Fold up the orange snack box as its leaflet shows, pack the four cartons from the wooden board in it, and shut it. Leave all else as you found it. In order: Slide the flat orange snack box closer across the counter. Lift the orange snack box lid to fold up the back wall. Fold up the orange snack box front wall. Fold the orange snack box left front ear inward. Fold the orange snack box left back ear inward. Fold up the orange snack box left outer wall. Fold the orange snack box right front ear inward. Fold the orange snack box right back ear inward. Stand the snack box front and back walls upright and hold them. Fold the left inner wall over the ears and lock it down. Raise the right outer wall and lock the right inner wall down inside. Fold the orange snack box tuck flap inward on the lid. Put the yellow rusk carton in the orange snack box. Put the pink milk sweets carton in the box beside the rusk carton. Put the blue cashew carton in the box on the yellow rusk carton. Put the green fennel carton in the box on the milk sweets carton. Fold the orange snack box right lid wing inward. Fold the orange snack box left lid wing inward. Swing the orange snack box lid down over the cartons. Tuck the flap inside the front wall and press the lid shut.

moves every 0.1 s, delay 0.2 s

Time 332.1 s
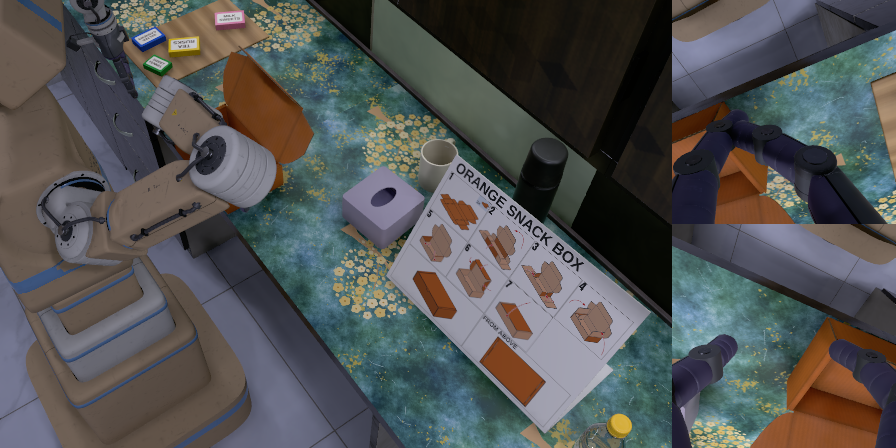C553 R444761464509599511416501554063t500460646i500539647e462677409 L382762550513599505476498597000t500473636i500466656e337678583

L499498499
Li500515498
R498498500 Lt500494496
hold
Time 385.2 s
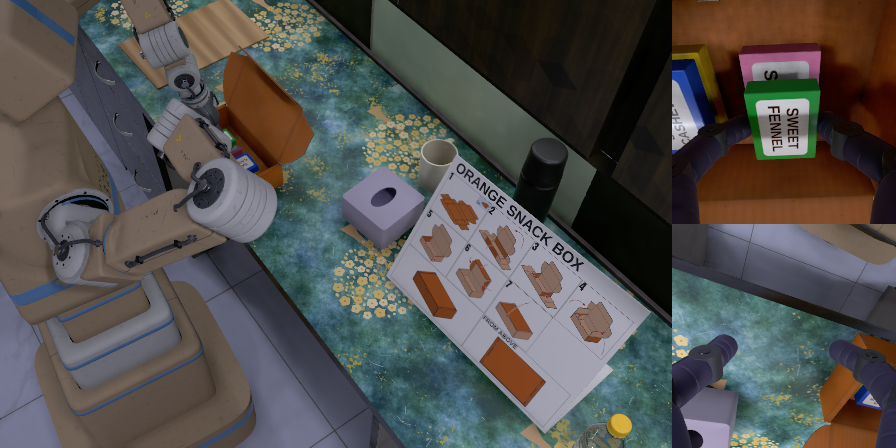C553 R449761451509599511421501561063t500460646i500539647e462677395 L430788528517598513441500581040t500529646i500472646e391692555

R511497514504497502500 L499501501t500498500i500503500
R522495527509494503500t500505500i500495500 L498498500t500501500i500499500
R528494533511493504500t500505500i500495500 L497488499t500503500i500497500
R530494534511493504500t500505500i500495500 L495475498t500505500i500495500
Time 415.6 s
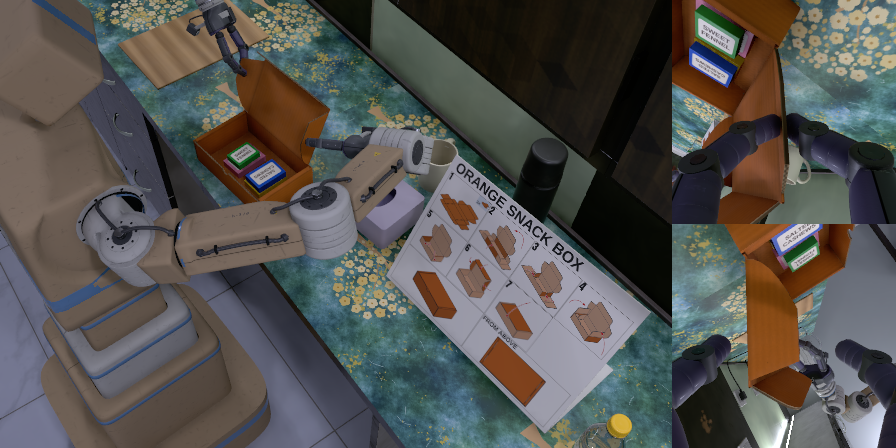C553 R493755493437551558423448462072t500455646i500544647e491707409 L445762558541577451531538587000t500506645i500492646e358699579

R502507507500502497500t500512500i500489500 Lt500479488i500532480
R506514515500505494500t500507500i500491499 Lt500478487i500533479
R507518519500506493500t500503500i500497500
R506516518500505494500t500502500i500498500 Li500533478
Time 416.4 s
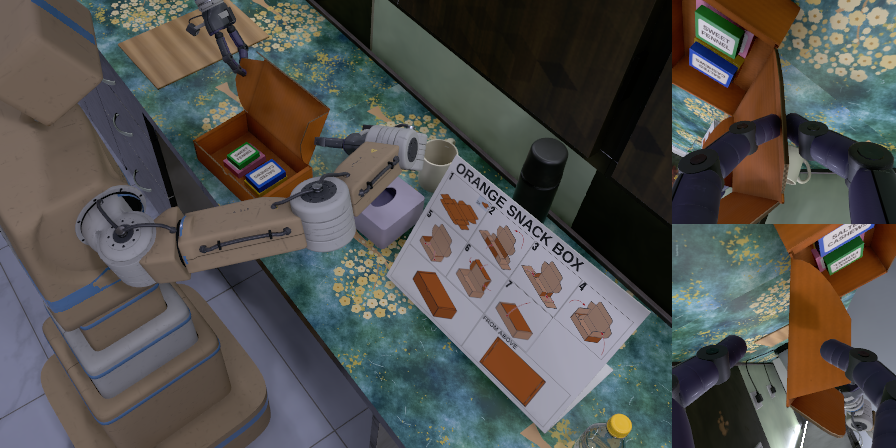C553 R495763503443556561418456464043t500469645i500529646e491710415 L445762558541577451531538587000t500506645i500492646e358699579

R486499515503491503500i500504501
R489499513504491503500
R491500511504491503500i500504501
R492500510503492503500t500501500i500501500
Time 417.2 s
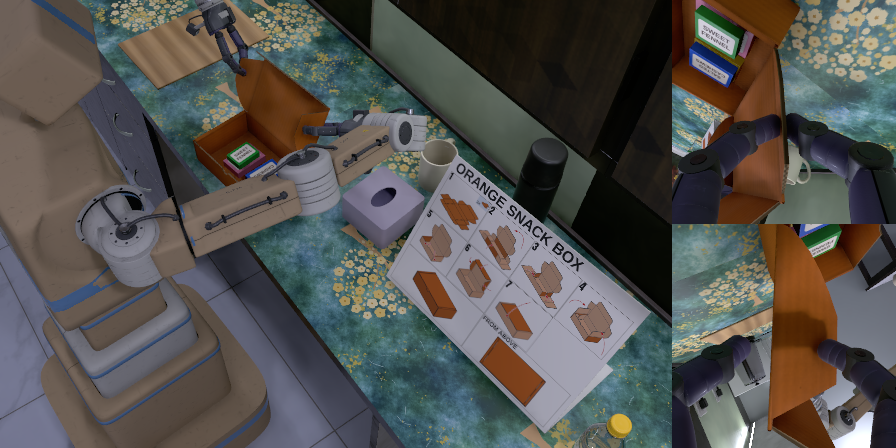C553 R487763513426545550433454442046t500469646i500531646e485718437 L444762558541577451531538587000t500506645i500493646e358699579

R495499502t500504499i500492498
R496499502i500495499
R496499501
R496499501
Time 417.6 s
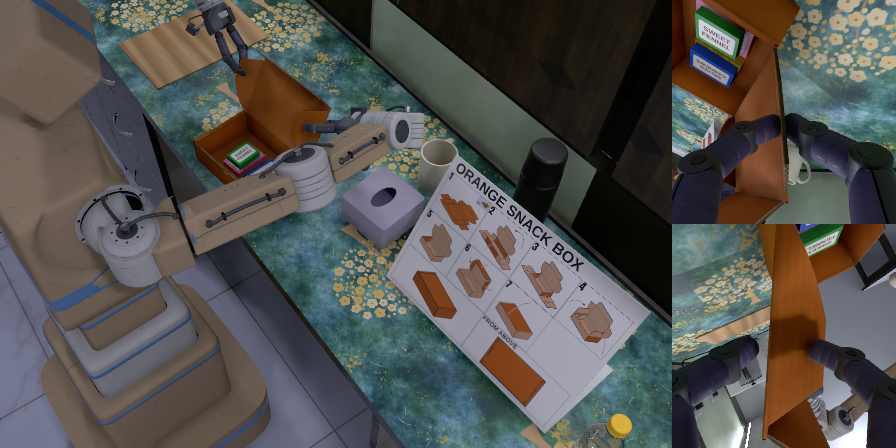C553 R486763515425544549434454441033t500475645i500524645e483720440 L444762558541577451531538587000t500506645i500493646e358699579

R497499501i500499500
R497499501
R496499500
R496499500
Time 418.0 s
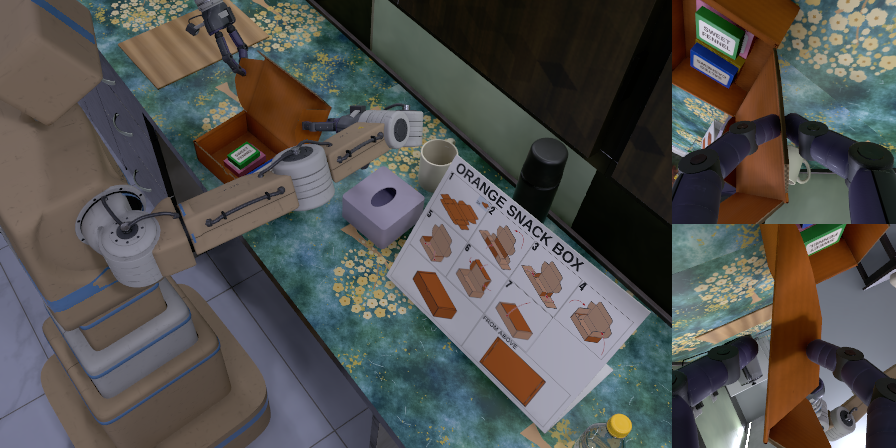C553 R486763516425544549434454441032t500474645i500523645e482720441 L444762558541577451531538587000t500506645i500493646e358699579

hold
R497499499
R498499500
R498499501t500504500i500495500
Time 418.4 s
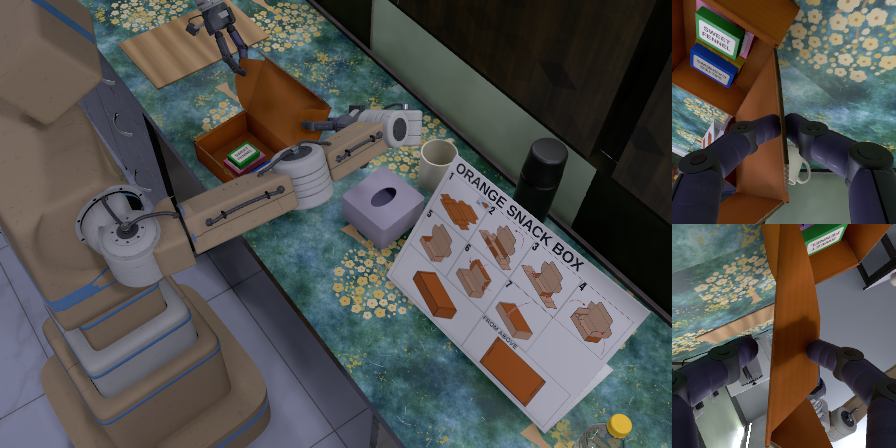C553 R485764517425544550434454441032t500474645i500523645e482721442 L444762558541577451531538587000t500506645i500493646e358699579

hold
R497499498t500504500
Rt500504500i500495499
Ri500494499
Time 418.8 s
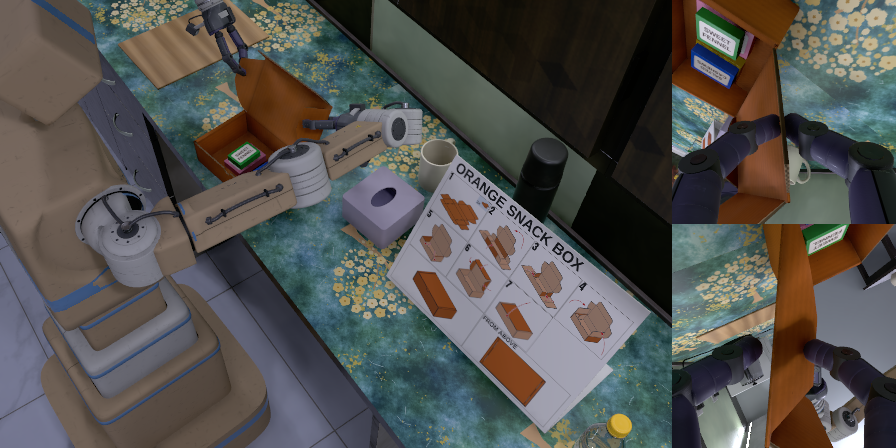C553 R486764518425544549434454441027t500478645i500521645e481722444 L444762558541577451531538587000t500506645i500493646e358699579

Rt500503500
Rt500503500i500494499
hold
Rt500503500i500494499
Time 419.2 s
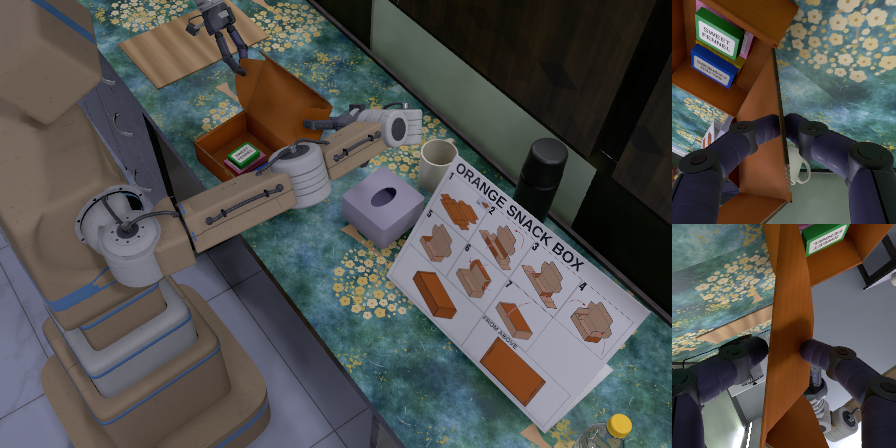C553 R486764518425544550434454441020t500482645i500518645e481722444 L444762558541577451531538587000t500506645i500493646e358699579

Ri500494499
Ri500494499
Rt500504499i500492498
Rt500505498i500491497
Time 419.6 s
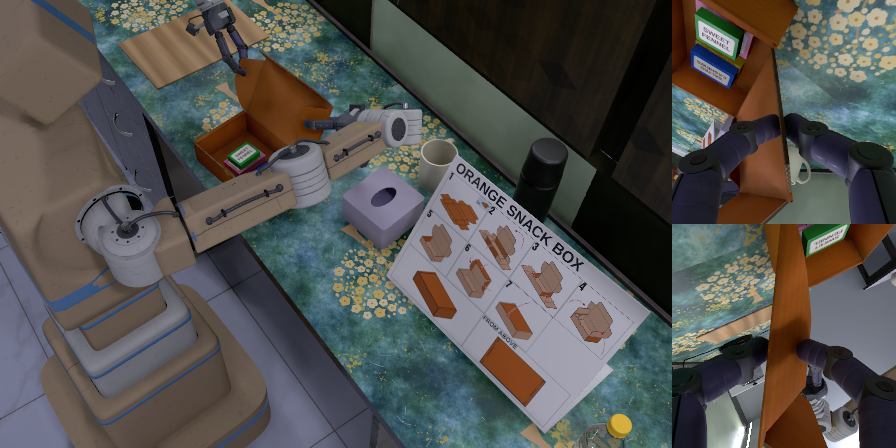C553 R486764518425544550434454441016t500484645i500516645e481722444 L444762558541577451531538587000t500506645i500493646e358699579

Rt500506498i500490497
Rt500507498i500490497
Rt500507498i500490496
Rt500508498i500489496
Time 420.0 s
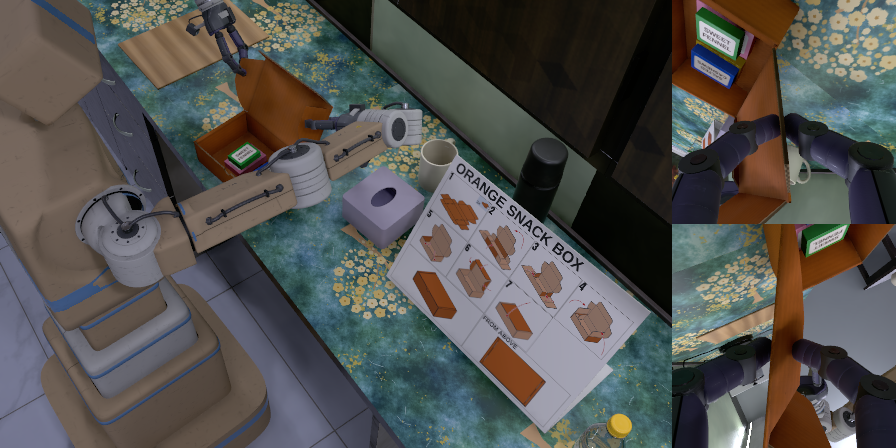C553 R486764518425544550434454441008t500487644i500511645e481722444 L444762558541577451531538587000t500506645i500493646e358699579

Rt500508497i500488495
Rt500508497
Ri500489496
R496497497
Rt500508497
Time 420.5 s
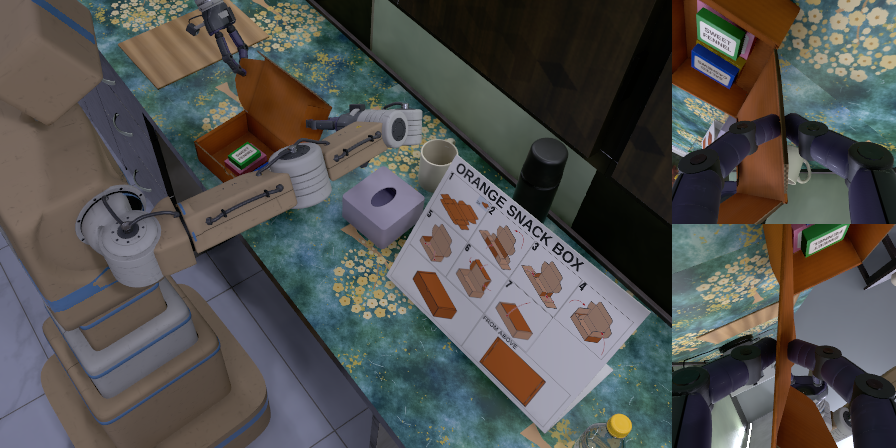C553 R486764518425544550434454441002t500490644i500509644e481722444 L444762558541577451532538587000t500506645i500492646e358699579

Ri500488495
hold
hold
R497498499500499500500t500505498i500494497
R497498498499498501500t500501500i500499500
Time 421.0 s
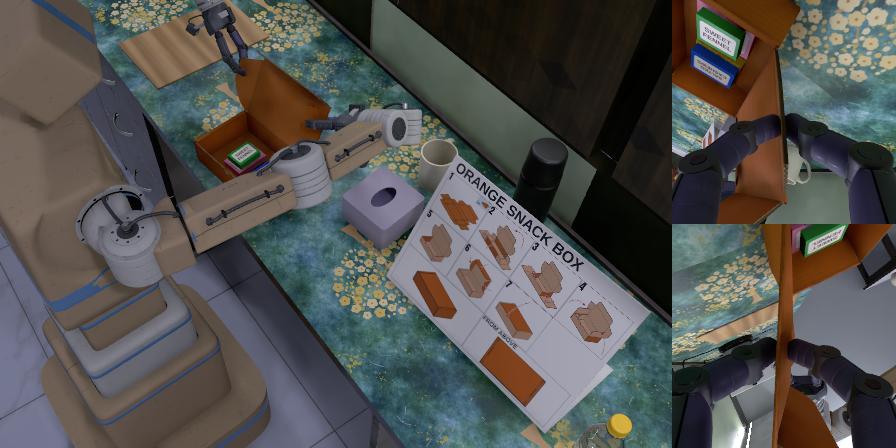C553 R485764518425544550434454441002t500490644i500508645e481721443 L444762558541577451531538587000t500506645i500492646e358699579

R497498496499499501500t500498500i500502500
R497497495499501500500t500499500i500501500
R499496493499504499500t500498500i500502500
R500497490498506498500t500501499i500499499e511484482
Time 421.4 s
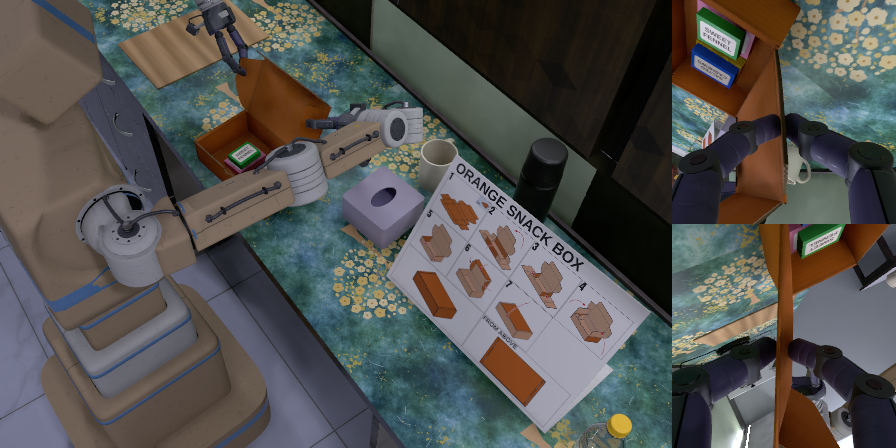C553 R486764518424544548435453441007t500487645i500511645e479723446 L444762558541577451531538587000t500506645i500493646e358699579

R503497486496509496500t500488500i500512500e514481475
R506496483495512495500t500492500i500509500e514484468
R510495478494513495500t500486500i500516500e515487461
R513496474494514495500t500494500i500509500e513493457
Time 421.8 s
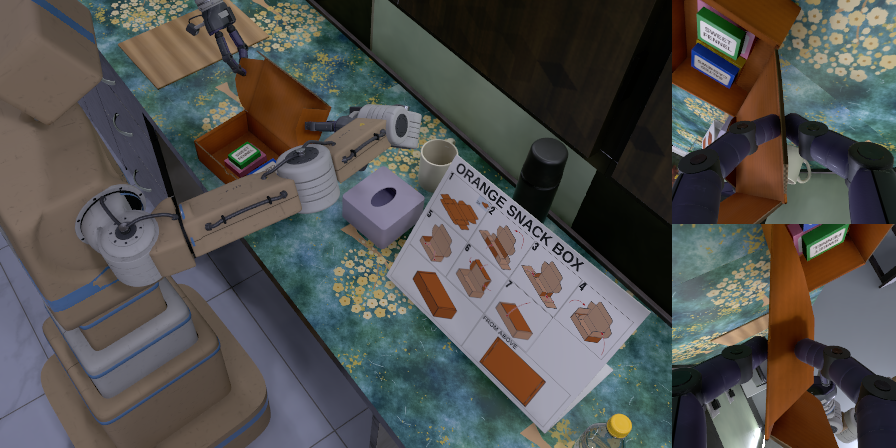C553 R488763513433550555425453453025t500478645i500520646e486714433 L444762558541577451531538587000t500506645i500493646e358699579

R515495473494515494500t500497501i500504501
R511498472495513493500
R494509473501500488500
R476522472507485483500
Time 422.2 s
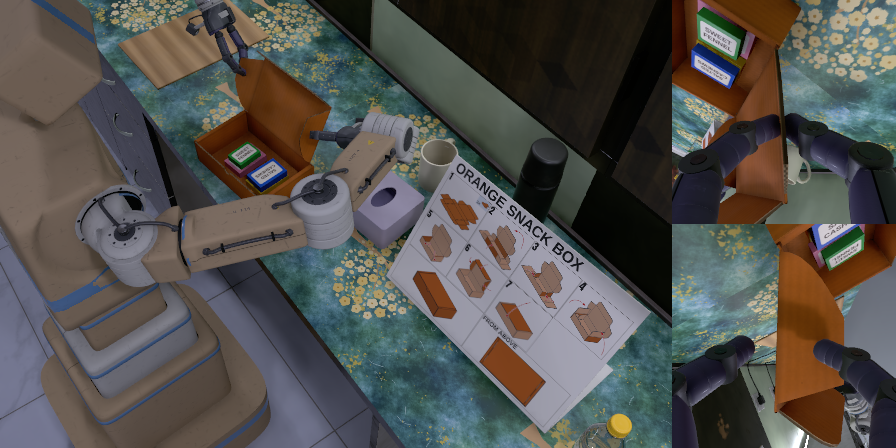C553 R494762503450560563414457472039t500472646i500528647e491712413 L444762558541577451531538587000t500506645i500493646e358699579

R466529473510477481500
R465529474511476481500
R468526476510478483500
R474521480508482486500
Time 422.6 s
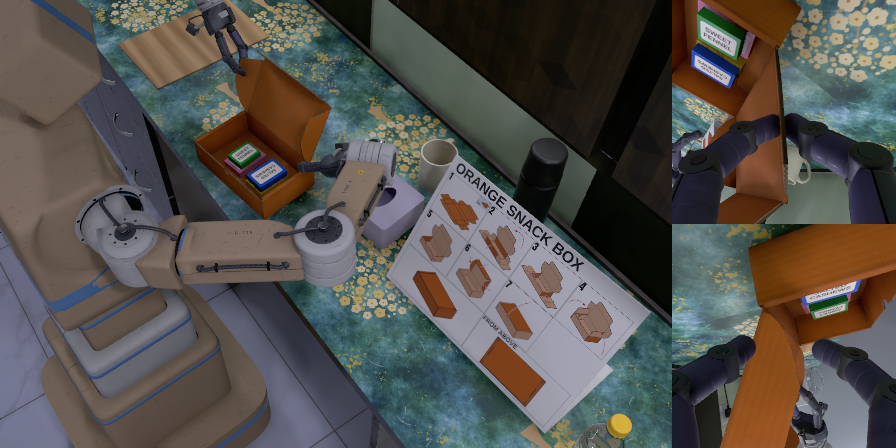C553 R483773492451565558417485446038t500472646i500527647e492716399 L444762558541577451531538587000t500506645i500493646e358699579

R484512488505489492500
hold
hold
hold
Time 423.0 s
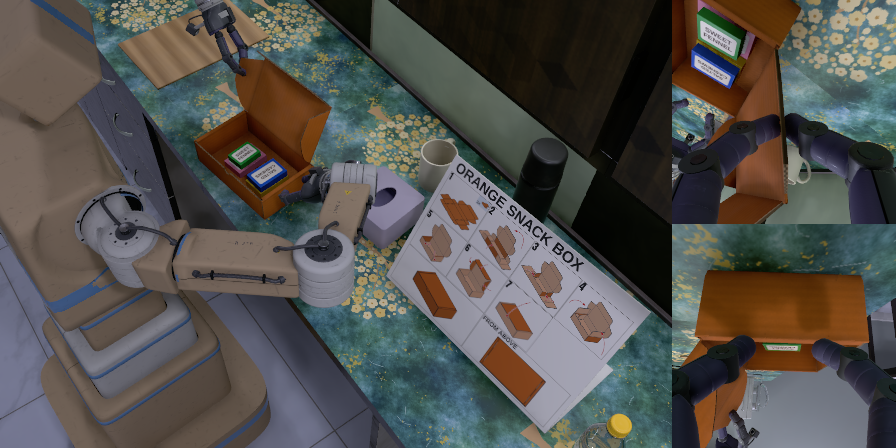C553 R476779486450567555427500432038t500472646i500527647e491718395 L444762558541577451531538587000t500506645i500493646e358699579

hold
hold
R500499501
R501499502
hold
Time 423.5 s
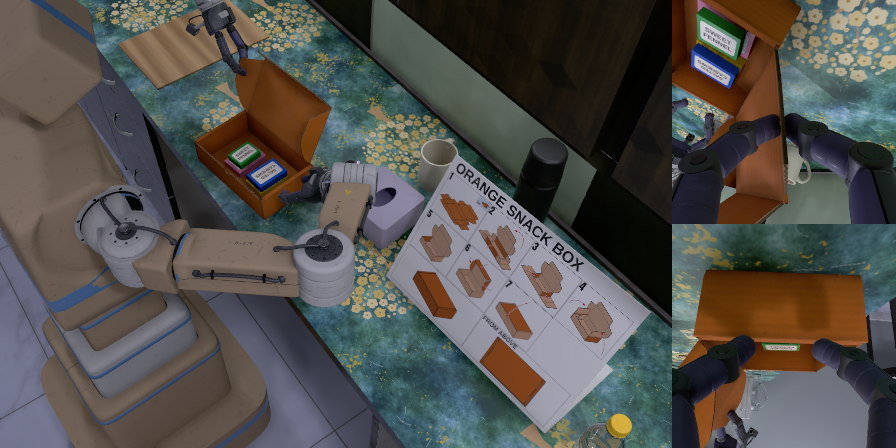C553 R476779486450567555427500432038t500472646i500527647e491717395 L444762558541577451531538587000t500506645i500493646e358699579

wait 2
Rt500497500i500503500
Rt500480502i500520502
Rt500454497i500548497
Rt500441486i500560488
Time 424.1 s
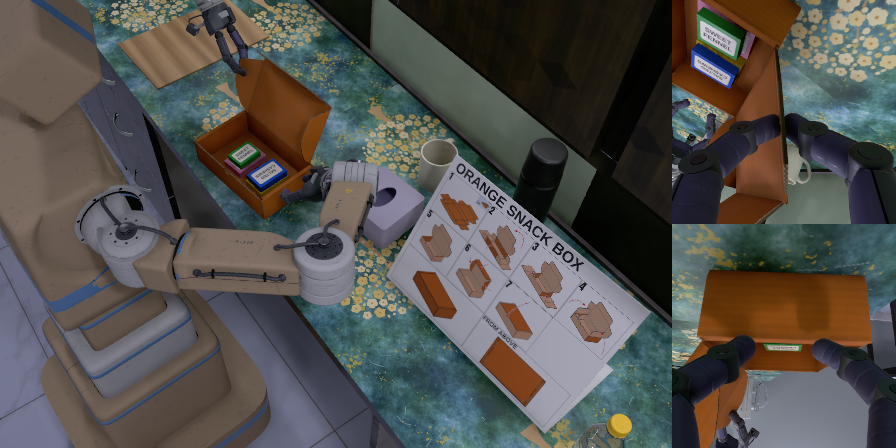C553 R477779487449567555427500432039t500472646i500527647e492718396 L444762558541577451531538587000t500506645i500493646e358699579

Rt500450480i500552482
Rt500470482i500534482
Rt500486490
hold
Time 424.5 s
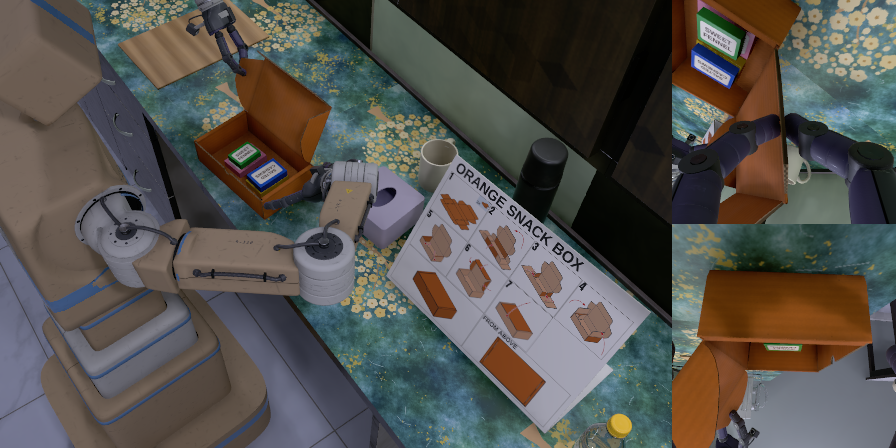C553 R477779487449567555427500432126t500412636i500586640e492718396 L444762558541577451531538587000t500506645i500493646e358699579

Rt500495495
Rt500499498
R498500501
R493507506t500499499
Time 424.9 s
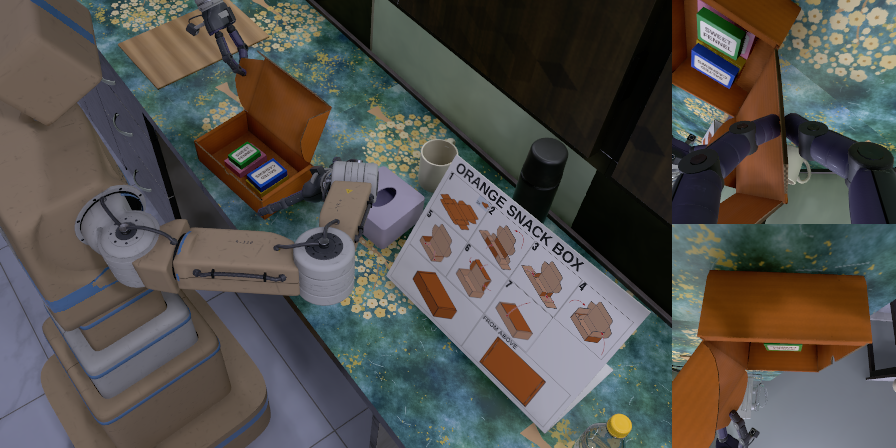C553 R477779487449567555426500432126t500399627i500602629e492718396 L444762558541577451531538587000t500506645i500493646e358699579

R488515511
R485518514
R486518515
R488515512
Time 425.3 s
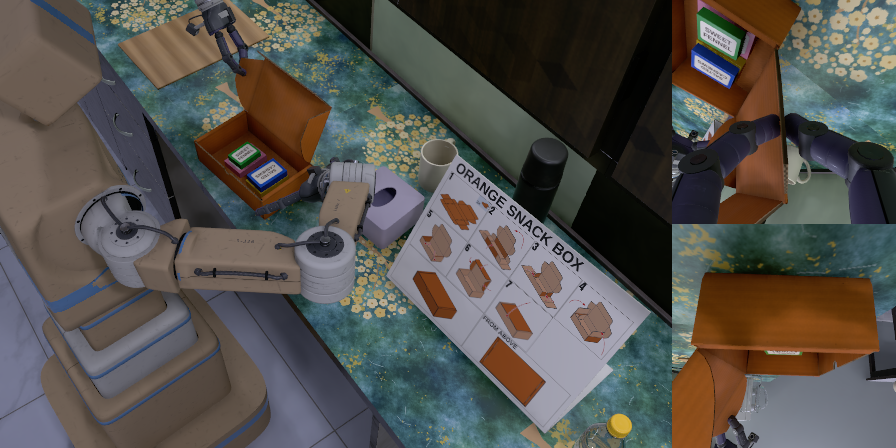C553 R474783489449567555427500432126t500399626i500602629e492719398 L444762558541577451531538587000t500506645i500493646e358699579

R491511508t500506505i500493504
R495505504t500512510i500487508
Rt500512510i500487508
Rt500512509i500488508
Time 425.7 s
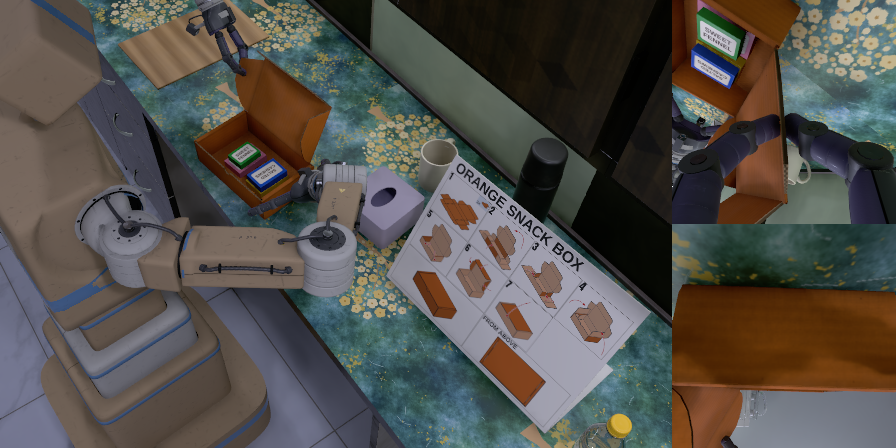C553 R469790495449567555427500432126t500402629i500598631e492724403 L444762558541577451531538587000t500506645i500493646e358699579

Rt500511508i500488508
Rt500511507i500494504
Rt500501500
Rt500500499i500492503
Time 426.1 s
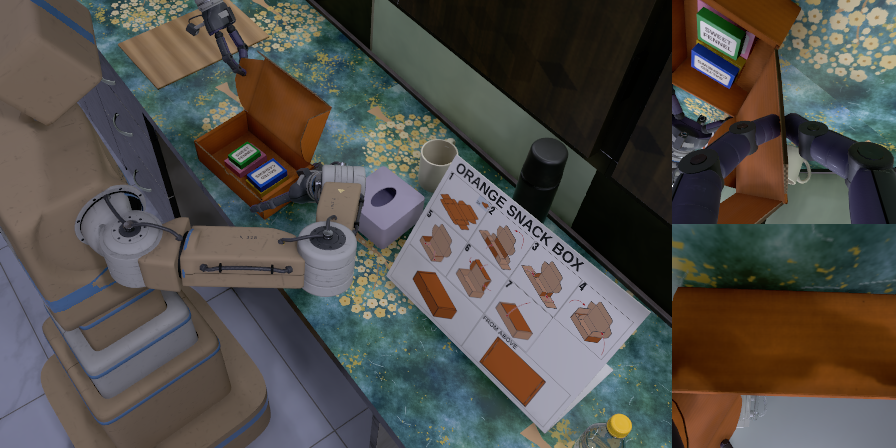C553 R469790495449567555427500432126t500415640i500587638e492724403 L444762558541577451531538587000t500506645i500493646e358699579

Rt500503501i500488506
Ri500490505
Rt500505503i500493504
Rt500504502
hold
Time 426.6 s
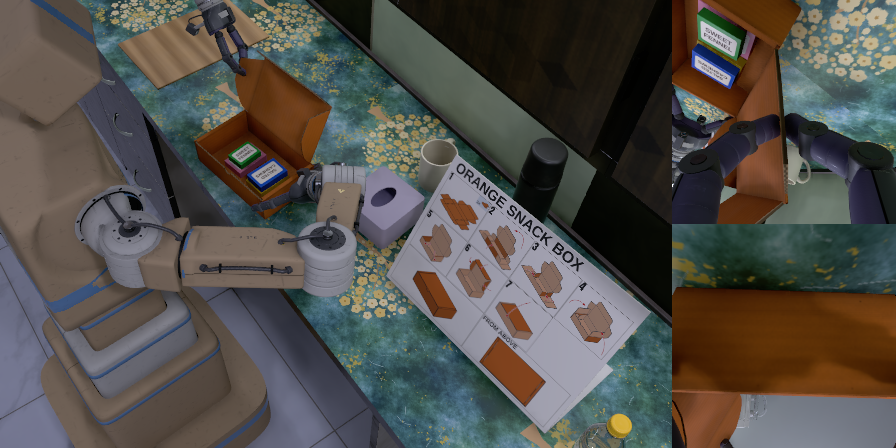C553 R469790495449567555427500432126t500418641i500584640e492724403 L444762558541577451531538587000t500506645i500493645e358699579

Ri500492504
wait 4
L498497496502490502500
L496494491505472505500
L495492488507465506500
L496492488507473505500
L500493488506483504500
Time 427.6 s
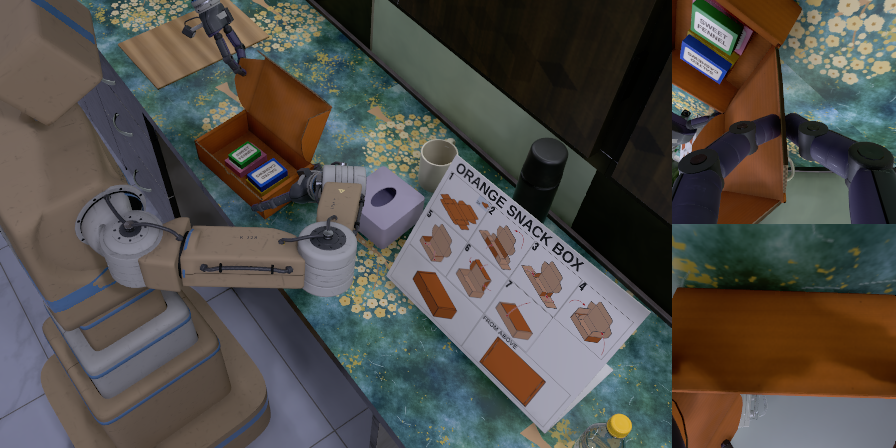C553 R469790495449567555427500432126t500418641i500584640e492724403 L444762557546580461515536592000t500506645i500493645e355699581

L501494487505487505500
L502495487505487505500
L504496486505487505500
L505497486505488505500e525485480
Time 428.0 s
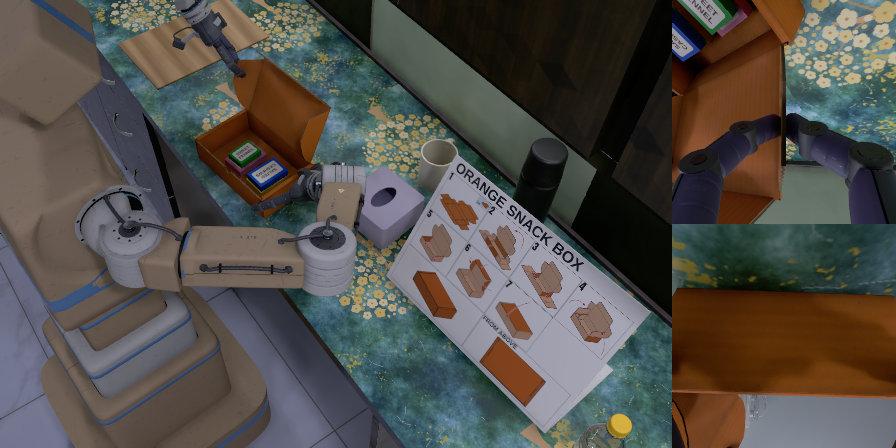C553 R469790495449567555426500432126t500418641i500583641e492724403 L444759553549586484483528595000t500506645i500493645e356694578

Ri500494503e500496504 L506498487505488505500e525485478
L507498488505487505500
L508499489505488504500
L506499491503491503500
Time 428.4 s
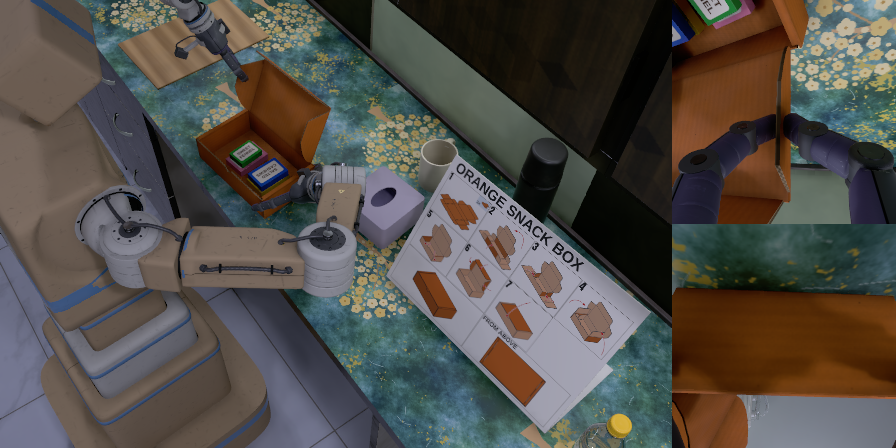C553 R470790495450567555426500433126t500417641i500583641e492724403 L445759549544590499464519591000t500505645i500493646e365687571

L503499494501496502500
L500499497500499501500
L499500498
hold
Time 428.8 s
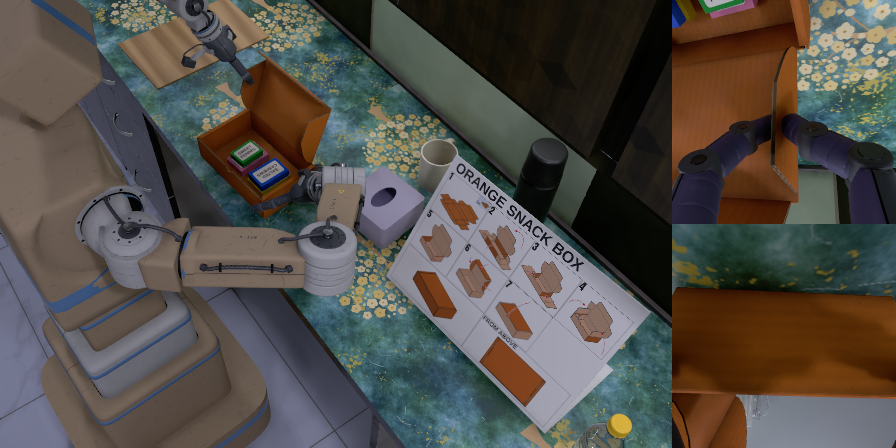C553 R470790495450567555426500433126t500417641i500583641e492723403 L448758546540591510451512586000t500505644i500492646e373684563

hold
L498501511498509497500t500481489i500531480
L496503523497517494500t500491496i500515493
Rt500505503i500496502 L494503522495520493500t500501500i500499500
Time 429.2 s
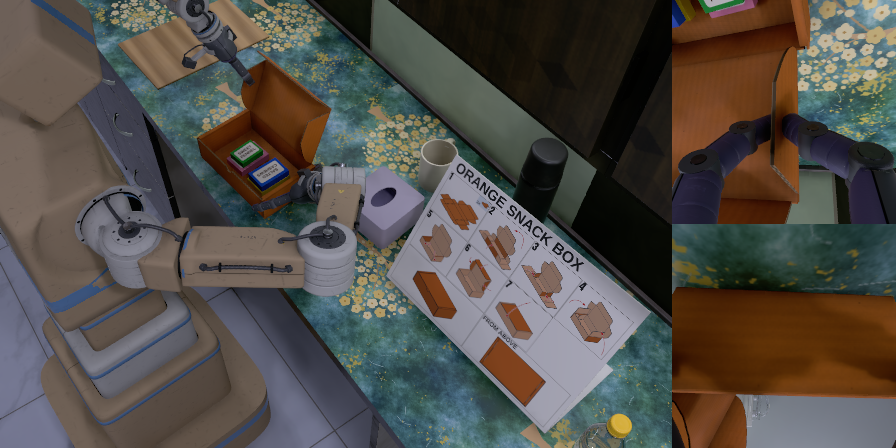C553 R470790495450567555426500433126t500417641i500583641e492723403 L448758546540591510451512586000t500505644i500492646e373684563

L494499510494518493500t500503500i500498500
L494498503493518494500t500504500i500496500
L494498503493519494500t500513500i500487500
Rt500505502i500495502 L491498506493519494500t500521500i500483500
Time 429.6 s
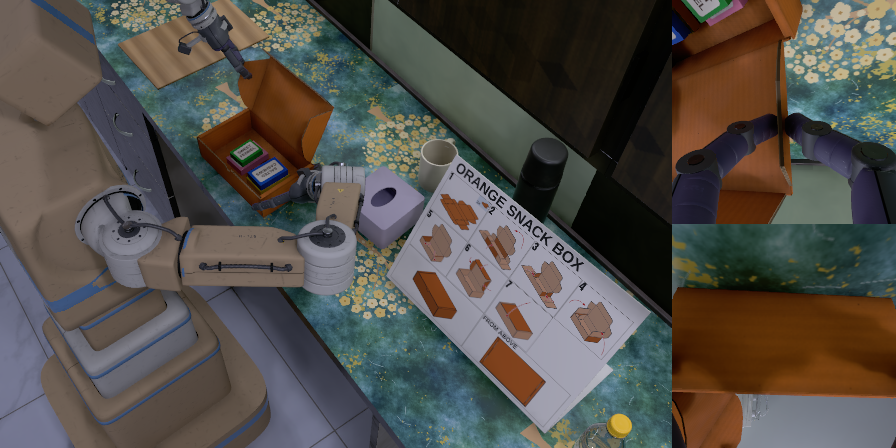C553 R469790495450567555426500433126t500418641i500582641e492723403 L447759553549587491477522595001t500509645i500490646e362690574

Rt500507503i500492503 L487497509493517494500t500510500i500495500
Rt500508503i500491504 L484498515494516494500t500510500i500491500
Rt500508504i500489505 L485500520495514495500i500492500
Rt500508504i500488505 L490504524495511496500t500507501i500490501
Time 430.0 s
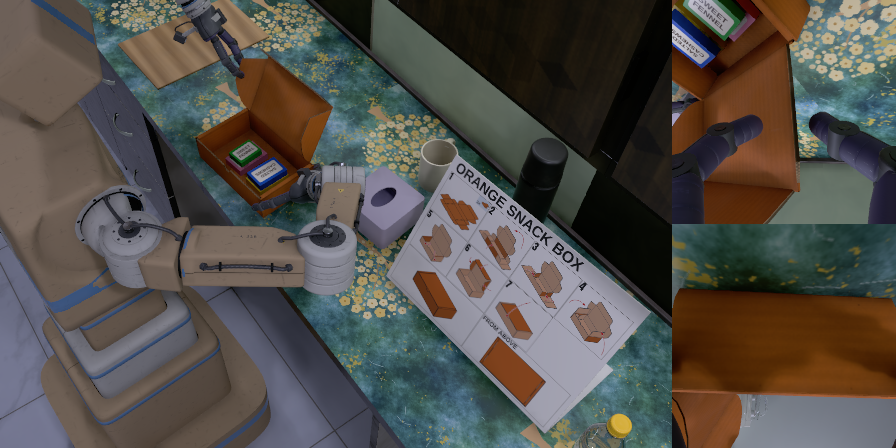C553 R469790495450567555426500432126t500420642i500582641e492723403 L443759555550581470505532595030t500525645i500478646e352697581

Rt500509504i500486506 L494506525496509497500i500494500
Rt500510504i500485506 L497504517
Rt500511505i500483507 L499500505500502500500
Rt500512505i500482507 L499499499
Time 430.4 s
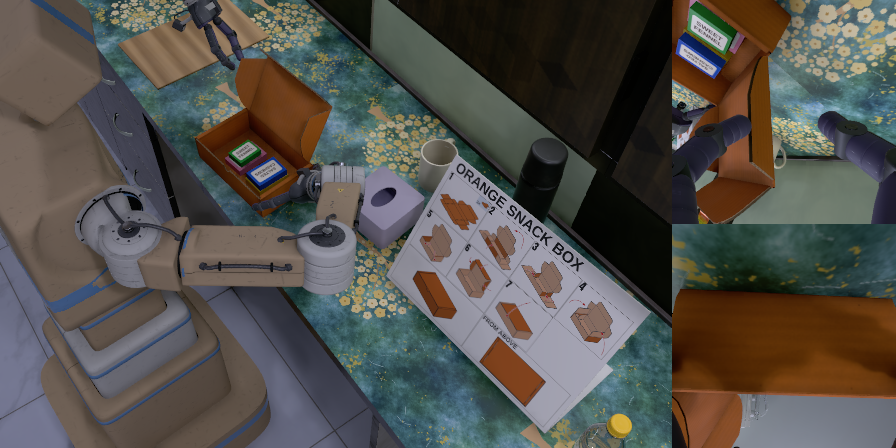C553 R469790495450567555426500432126t500420642i500582641e492723403 L439761565549576457521537590046t500532646i500469647e348701583

Rt500513505i500480507
Rt500514505i500479507
Rt500515505i500477508
L504503504497500496500i500499500
Rt500516505i500474508 L513512513491500488500
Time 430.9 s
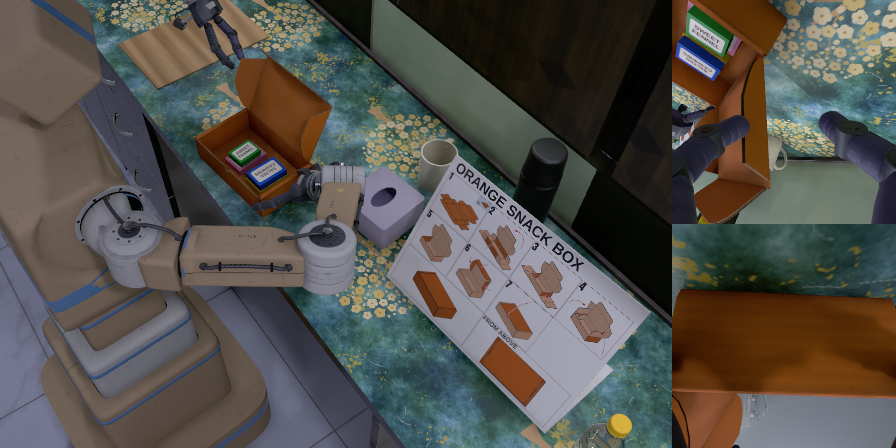C553 R469790495450567555426500432126t500421643i500581642e492723403 L439761566549576457522537590047t500532646i500469646e348701583

L515513510489501485500
L511504494492505490500
L508496481495509494500
L508495478495512495500
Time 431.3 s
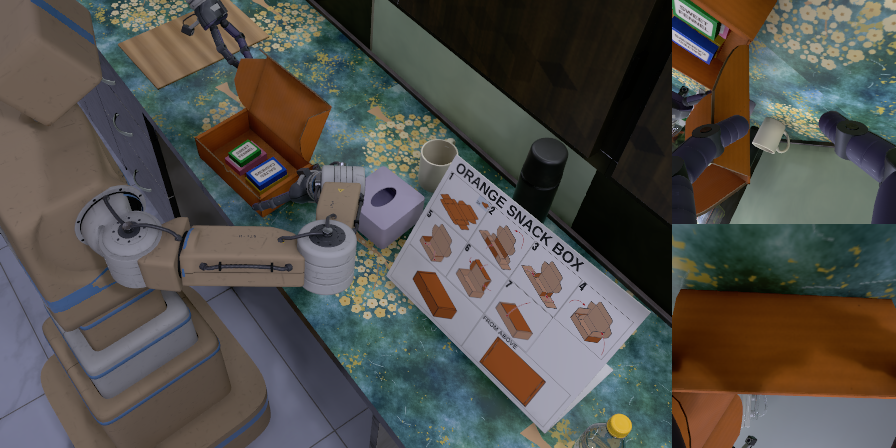C553 R469790495450567555426500432126t500422643i500581642e492723404 L444764569557565449527543586047t500532646i500468646e348709585

L508496482495513494500
L510497483495513495500
L511498484495512495500
L511500485495511496500
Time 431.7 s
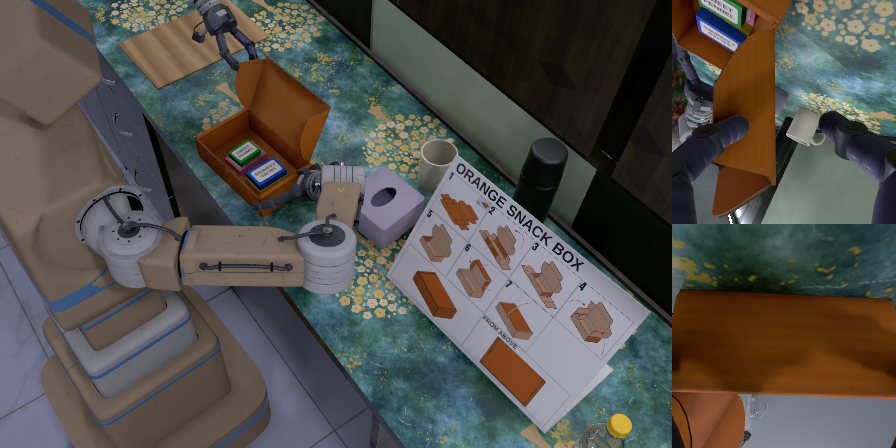C553 R469790495450567555426500432126t500422642i500581642e492723403 L447763561553556436544546577047t500532646i500468646e354712584

L510500488495510496500i500499501
L510500490496509496500
L509500491497508497500t500497499i500503500
L507500492498505498500t500493499i500508499
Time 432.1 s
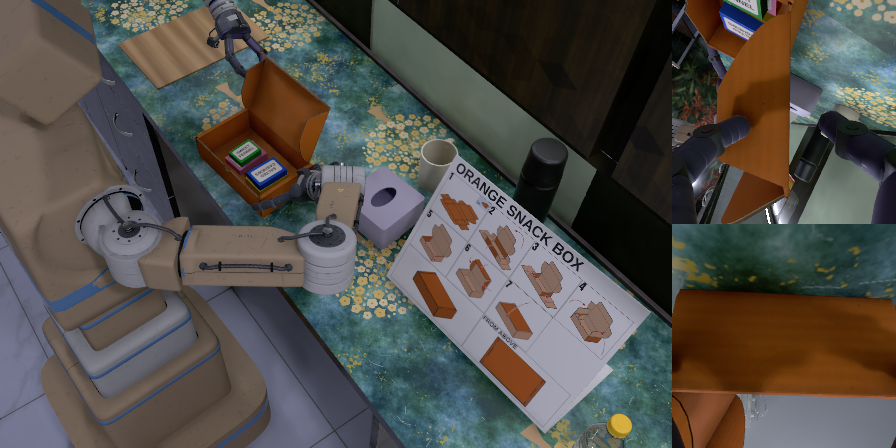C553 R469790495450567555426500433126t500422642i500581642e492723403 L452763555543546423561549563046t500532646i500469646e368716578

L506500493t500488497i500516496
L505500494500500500500t500486497i500519495
L503500496t500495499i500508499
Rt500517506 L502500496t500504502i500494503
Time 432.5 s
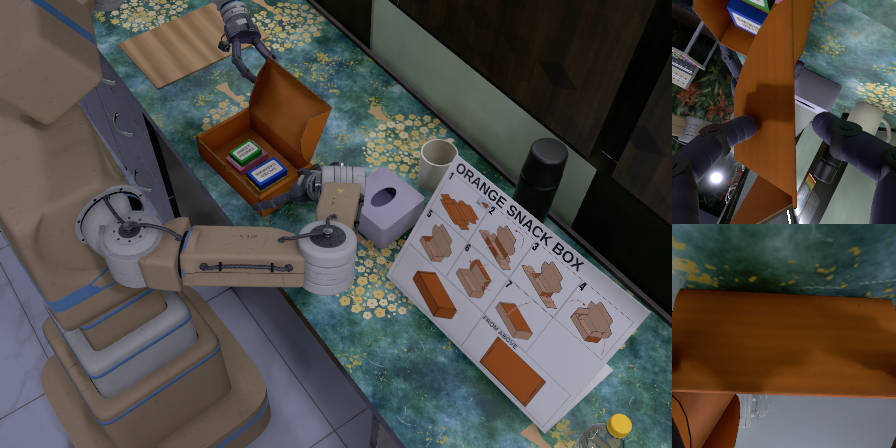C553 R469790495450567555426500433126t500422642i500581642e492723403 L456763553539543419566549558027t500523644i500479644e374718574

L502499496t500500501i500500501
L502499497i500502500
L501499498i500505499
L501499497
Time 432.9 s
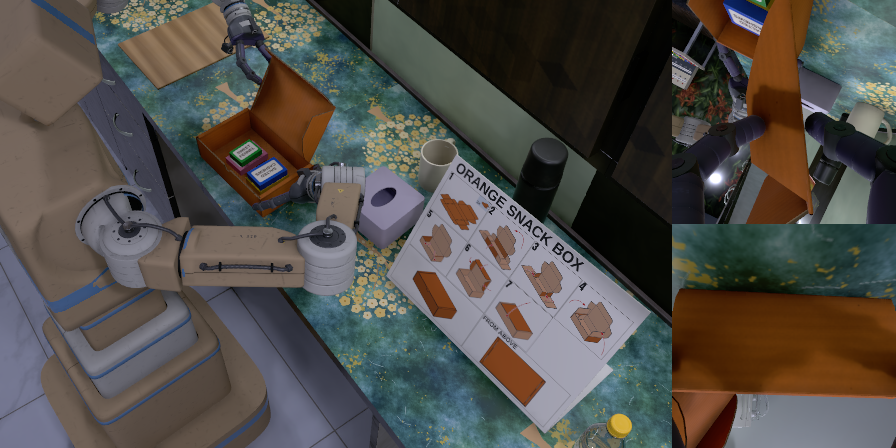C553 R469790495450567555426500433126t500422642i500581642e492723403 L457764551539544419566549558027t500523645i500479645e375718573

L501499497
hold
L500500498
hold
